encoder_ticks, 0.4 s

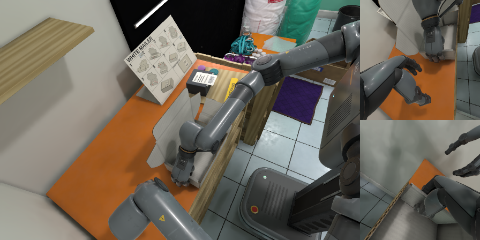R joints 68 -2 -75 66 72 -47 -12, 472 287 897, 0 0 -100, 3 100 0, 4, tips 17 33 123, 24 53 124, 6 53 124, -13 53 119. L joints 4 70 3 106 86 -79 -33, 497 423 1004, -11 14 -98, -64 74 18, 70, tips 17 -3 124, 28 -90 124, 6 -90 124, -16 -90 121. Torso joints 722. Camera 290 452 1641, 38 -44 -81, -86 -48 -14
2818,2028,1191,2794,2862,1516,1913,4,17,33,123,24,53,124,6,53,124,-13,53,119,2097,2839,2076,3258,3030,1146,1672,70,17,-3,124,28,-90,124,6,-90,124,-16,-90,121,722

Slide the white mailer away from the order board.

2819,2028,1190,2795,2861,1515,1915,9,17,30,123,24,55,124,6,55,124,-13,57,119,2097,2839,2076,3258,3030,1146,1672,70,16,-4,124,27,-89,124,6,-91,124,-16,-91,121,722
